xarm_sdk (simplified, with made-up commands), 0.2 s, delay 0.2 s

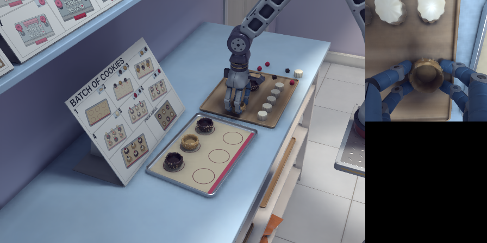R 756 89 890, 0 1 -100, 1 100 1, 40, tips 19 -28 146, 18 28 146, -18 28 146, -18 -28 146. Camera 328 1240 1743, 39 -69 -60, -88 -46 -5
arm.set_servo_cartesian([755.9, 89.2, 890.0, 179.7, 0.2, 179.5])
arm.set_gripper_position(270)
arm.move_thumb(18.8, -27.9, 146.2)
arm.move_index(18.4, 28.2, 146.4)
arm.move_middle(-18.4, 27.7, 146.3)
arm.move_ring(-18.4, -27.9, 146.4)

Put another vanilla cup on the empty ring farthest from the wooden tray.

arm.set_servo_cartesian([755.5, 90.8, 910.7, 179.7, 0.2, 179.5])
arm.set_gripper_position(158)
arm.move_thumb(18.8, -19.9, 144.4)
arm.move_index(18.4, 15.7, 143.5)
arm.move_middle(-18.4, 15.9, 143.4)
arm.move_ring(-18.4, -16.1, 143.5)
